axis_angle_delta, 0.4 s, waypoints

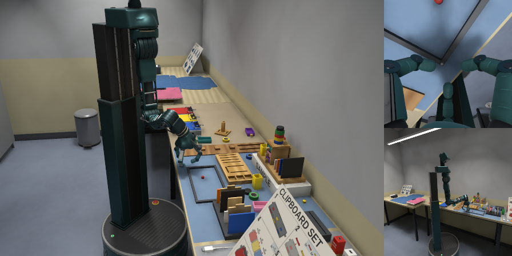R 368 -80 836, 0 0 -100, -70 -71 0, 46, tips 0 -31 137, 27 16 136, -27 16 136. Base. Camera 1103 -1109 1569, -52 76 -40, 82 57 1

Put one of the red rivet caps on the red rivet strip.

position: 0.4 0.0 -0.2; rotation: 0.00 1.00 -0.02 0.4; gripper: 4.6; thumb: 0.0 0.0 0.0; index: -0.1 0.0 0.0; middle: 0.0 0.0 0.0
base: 8.6 0.0 -0.1
